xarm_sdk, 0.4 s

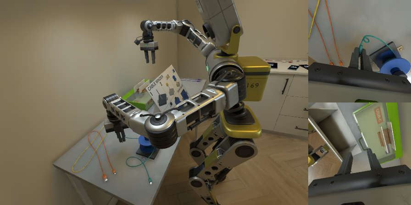R 451 -200 327, 0 0 -100, 91 -41 0, 40. L 506 263 77, -1 -1 -100, -89 -45 1, 7. Base. Camera 184 752 575, 24 -84 -49, -97 -22 -10
right.set_servo_cartesian([450.6, -200.1, 326.9, -179.9, 0.0, 65.9])
right.set_gripper_position(306)
left.set_servo_cartesian([505.7, 263.4, 76.6, 179.6, -0.1, -63.4])
left.set_gripper_position(51)
base.move(0.0, 0.0, 0.0)

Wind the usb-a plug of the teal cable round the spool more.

right.set_servo_cartesian([450.6, -200.0, 327.0, -179.9, 0.0, 65.9])
left.set_servo_cartesian([494.1, 302.2, 76.7, 179.6, 0.0, -49.4])
left.set_gripper_position(0)
